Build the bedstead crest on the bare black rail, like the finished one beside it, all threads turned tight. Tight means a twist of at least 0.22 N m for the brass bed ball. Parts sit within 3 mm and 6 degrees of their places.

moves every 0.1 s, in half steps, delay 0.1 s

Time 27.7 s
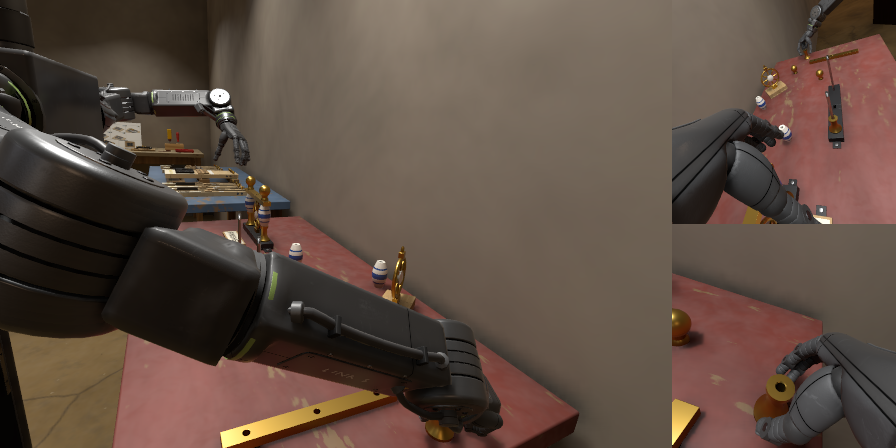C516 R546588339486590541595500532045t513510604i520568606m505568605r491534555l482532550e466517293 L423527508485595474414500552081t513510603i518411604m503410605r489410602l476412586e342493506

Rt498508501i500494500m498495499
Rt499508500i501494499m499495499
Rt501508500m500495499
Rt501509499i500495499m500495498
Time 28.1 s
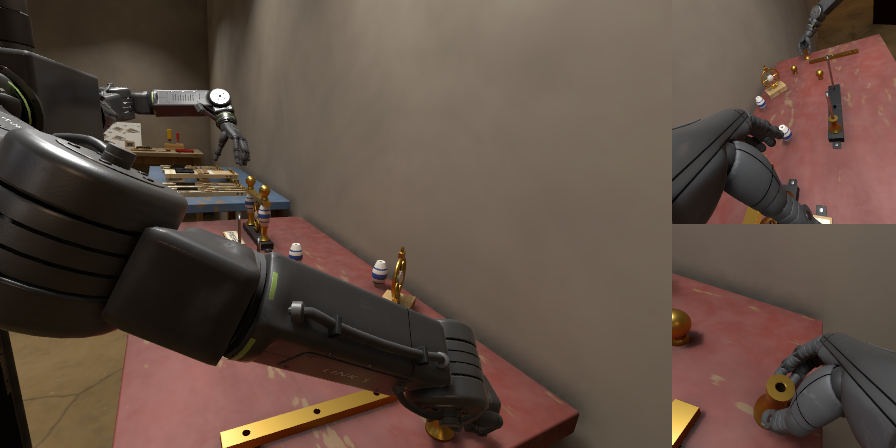C516 R546588339486590541595500532030t511520605i519561605m503563604r491534555l482532550e466517293 L423527508485595474414500552081t513510603i518411604m503410605r489410602l476412586e342493506

Ri500495499m500495499
Ri499495499m500495499
Ri499495499m501495498
Rt500501500i499495498m501495498
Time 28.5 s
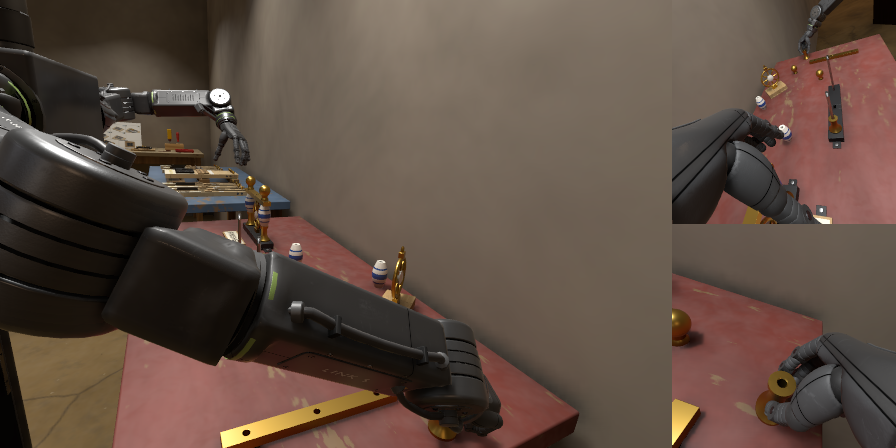C516 R546588339486590541595500532017t512527604i519556604m503557603r491534555l482532550e466517293 L423527508485595474414500552081t513510603i518411604m503410605r489410602l476412586e342493506

Ri500495498m500495498
Rt501503500i500495499m500495498
Rt502505500m500495498
Rt502507499m500495497
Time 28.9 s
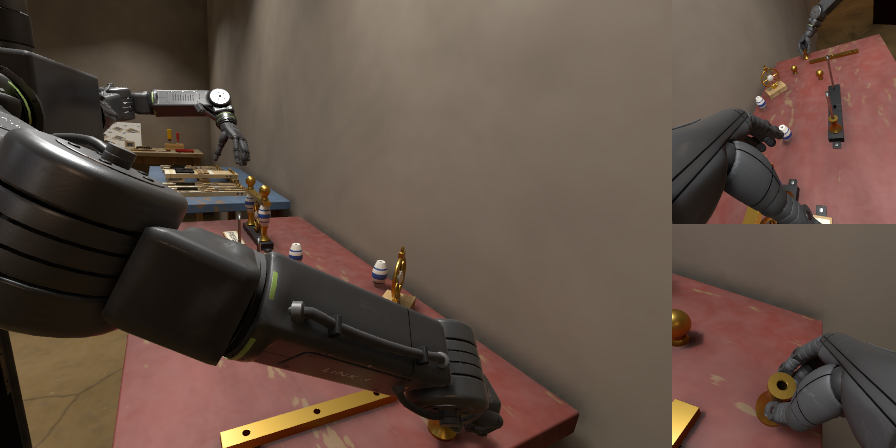C516 R546588339486590541595500532014t512526605i519553603m503552601r491534555l482532550e466517293 L423527508485595474414500552081t513510603i518411604m503410605r489410602l476412586e342493506

R498494498t502508499
R498484498t501509498m501496498
R498464498
R498442500
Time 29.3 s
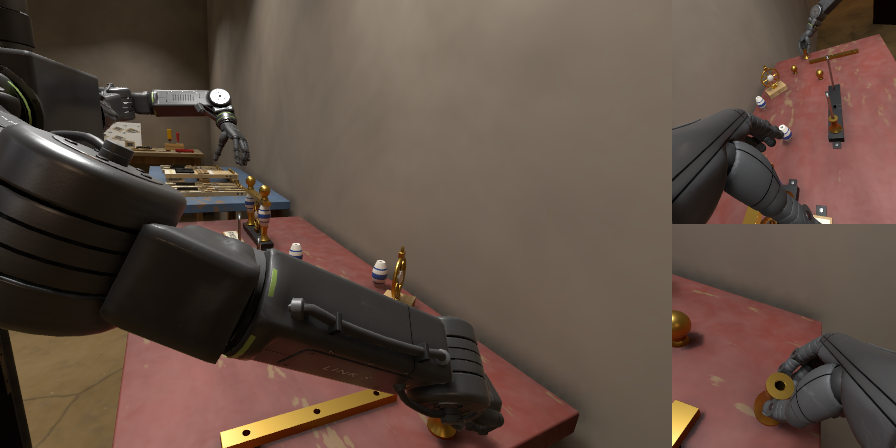C516 R546587339486590541595500533013t514526605i519553604m503551600r491534555l482532550e466516293 L423527508485595474414500552081t513510603i518411604m503410605r489410602l476412586e342493506

R498436500
R498444500
R498462500e497478493
R498480498e498486498
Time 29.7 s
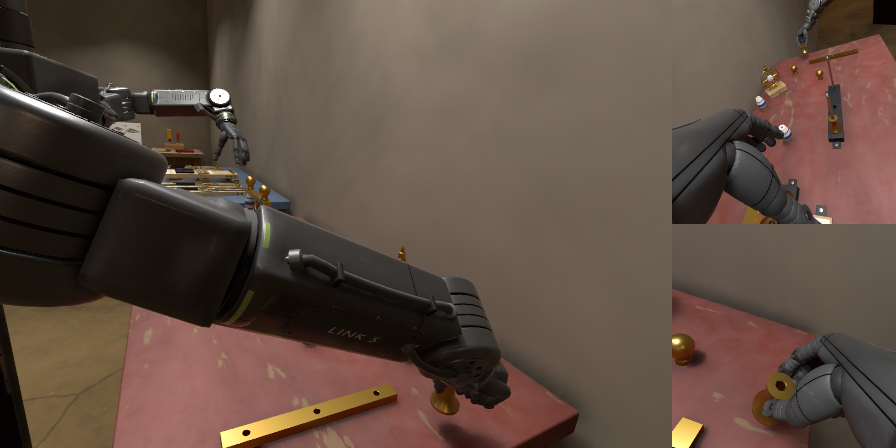C516 R546577339486590541595500532013t514526605i519553604m504551600r491534555l482532550e465511290 L423527508485595474414500552081t513510603i518411604m503410605r489410602l476412586e342493506

R498490500e504492503
hold
hold
hold
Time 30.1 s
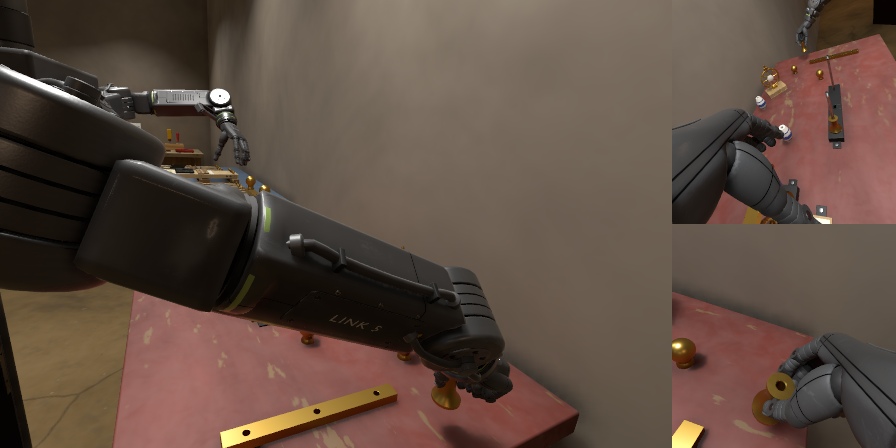C516 R546575339486590541595500532013t514526605i519553604m504551600r491534555l482532550e465509290 L423527508485595474414500551081t513510603i518411604m503410605r489410602l476412586e342493506

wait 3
R498498500
hold
hold
R490492509500498500500
R479486519500494500500
R458476536500488500500
R439468553498482500500
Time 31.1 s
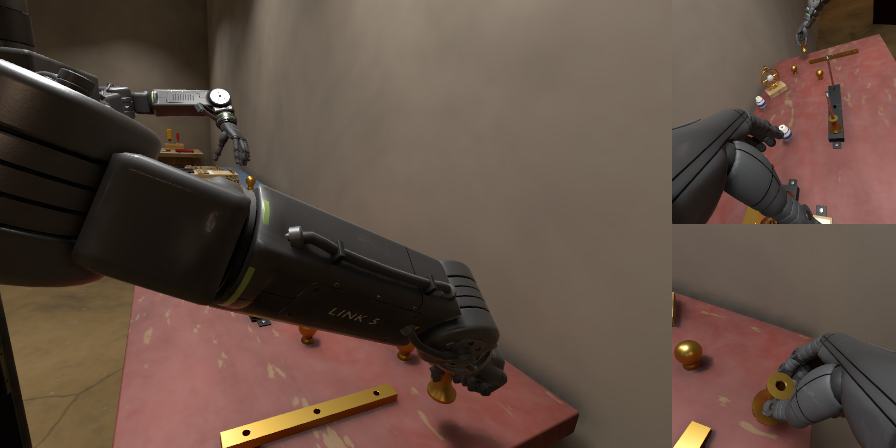C516 R544574341485590541594500534013t514526605i519553604m504551600r491534555l482532550e465508289 L423527508485595474414500552081t513510603i518411604m503410605r489410602l476412586e342493506

R422458568498476500500
R412452579498474500500e488458484 Le502500500
R407448582498472500500e491454490
R405448584498472500500e495458495
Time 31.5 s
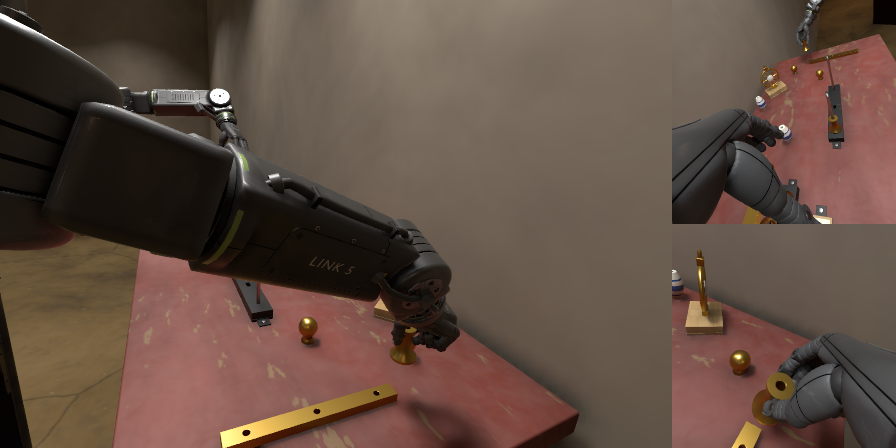C516 R531567353480591537589500546013t514526605i519553604m504551600r491534555l482532550e462503285 L423527508485595474414500552081t513510603i518411604m503410605r489410602l476412586e342493506

R405448584498472502500
R405448584498470502500
R405448584498470500500
R405448584498470500500
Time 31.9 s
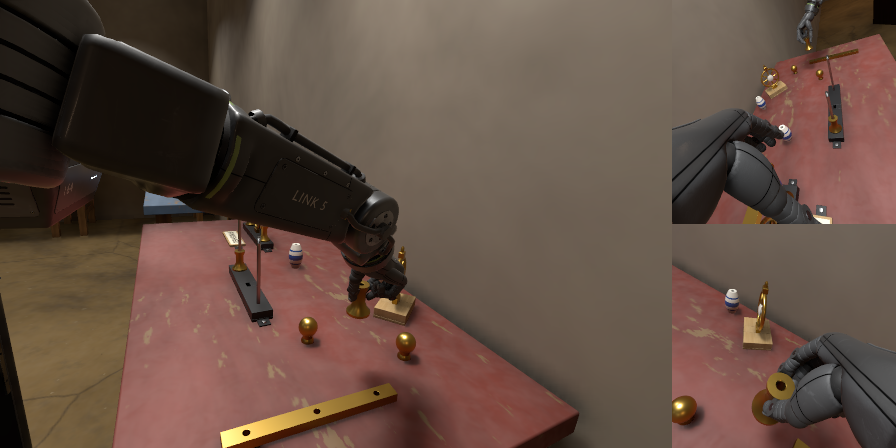C516 R515559367475591532580501560013t514526605i519553604m504551600r491534555l482532550e461496285 L423527508485595474414500552081t513510603i518411604m503410605r489410602l476412586e342492506

R405448586498472500500e513464522
R405450584498472500500e518458535
R405450584498472500500e520458540
R405450584498472500500
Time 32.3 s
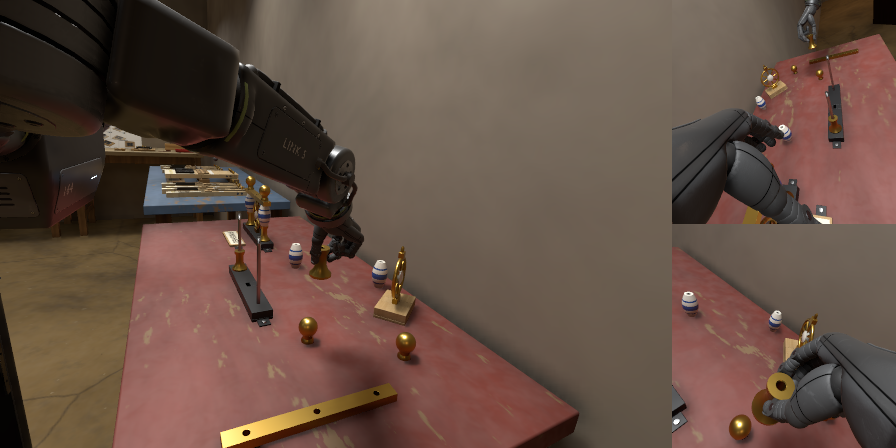C516 R499550381471592526569502573013t514526605i519553604m504551600r491534555l482532550e463490288 L423527508485595474414500552081t513510603i518411604m503410605r489410602l476412586e342493506

R405448584498470500500
R405448584498470500500
R405450582498472500500e524456565
R408454580498474500500e522456573
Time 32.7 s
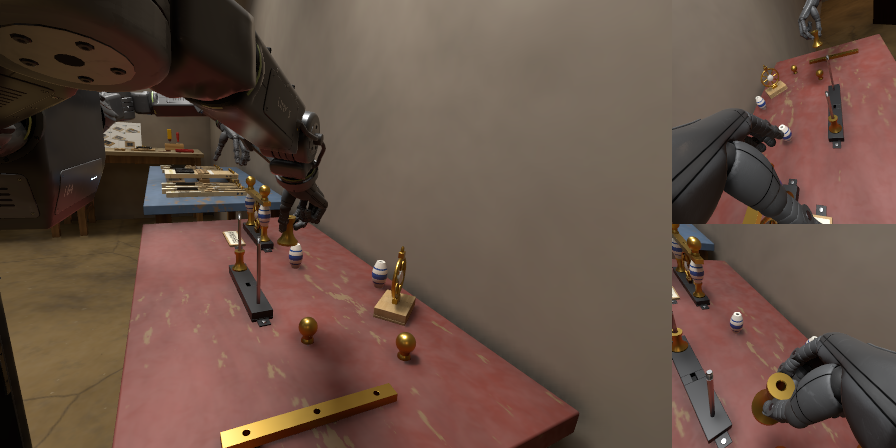C516 R483542396467593519555503583013t514526605i519553604m504551600r491534555l482532550e467483296 L423527508485595474414500552081t513510603i518411604m503410605r489410602l476412586e342493506

R420474568498476500500e519466566
R437500552500482500500
R461520530500488500500
R482528513
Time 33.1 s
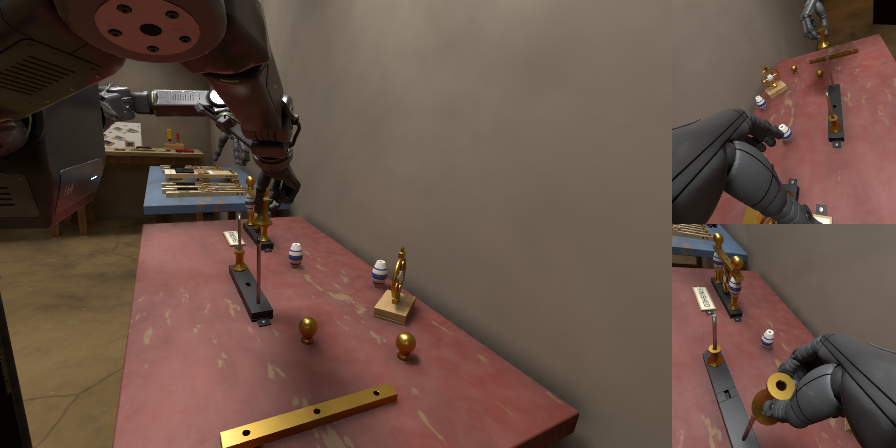C516 R470539408466593513544504590013t514526605i519553604m504551600r491534555l482532550e470477307 L423527508485595474414500552081t513510603i518411604m503410605r489410602l476412586e342493506

R494522501
hold
hold
hold
